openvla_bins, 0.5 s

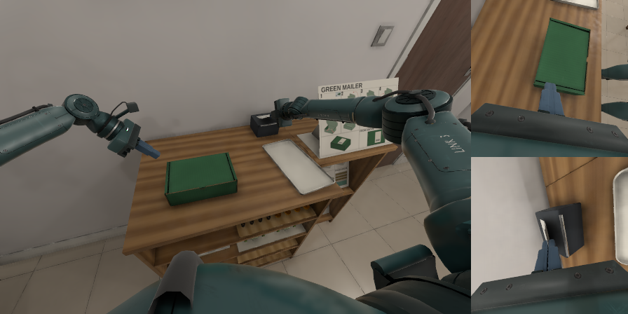R 175 -190 776, -23 -10 97, 15 98 14, 0. L -262 -9 540, 57 50 65, 25 64 -72, 0. Base. Head -15 42. Camera 499, 0 -74 -67

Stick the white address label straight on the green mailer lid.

125 98 117 128 128 128 0 128 128 128 128 128 128 0 128 128 128 128 128
